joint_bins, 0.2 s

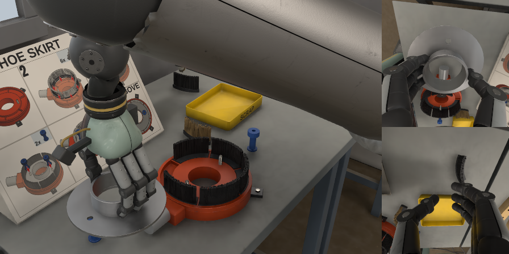R joints 113 21 -137 64 -68 32 -141, 663 -300 115, -2 -8 -100, 2 -100 8, 22, tips 0 -21 145, 23 20 147, 0 19 147, -23 19 147. L joints 130 43 -131 117 -67 20 -34, 482 253 144, 0 -1 -100, 98 -19 1, 74, tips 0 47 145, 23 -38 147, 0 -45 147, -23 -40 147. Torso joints 731. Base. Camera 121 671 593, 40 -75 -53, -88 -48 0

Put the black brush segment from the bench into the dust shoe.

117 123 122 92 125 140 95 46 128 128 128 128 128 128 128 128 128 128 128 128 128 128 128 128 128 128 128 120 128 128 128 128 128 128 128 128 128 128 128 128 128 128 128 128
